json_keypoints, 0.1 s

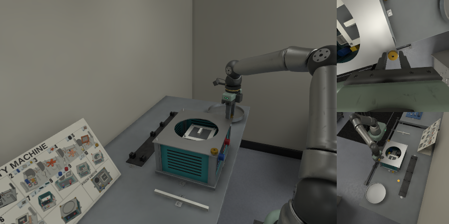R 341 -473 190, 0 0 -100, -23 -97 0, 34. Base. Camera 186 468 671, 41 -80 -44, -90 -44 -5
{"arm": {"points": [341.0, -473.8, 310.3, 347.6, -447.1, 190.4, 335.0, -499.7, 190.2]}, "base": [0.0, 0.0, 0.000]}

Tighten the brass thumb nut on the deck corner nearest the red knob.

{"arm": {"points": [341.2, -473.9, 310.3, 334.5, -447.2, 190.4, 348.1, -499.6, 190.2]}, "base": [0.0, -0.2, 0.000]}
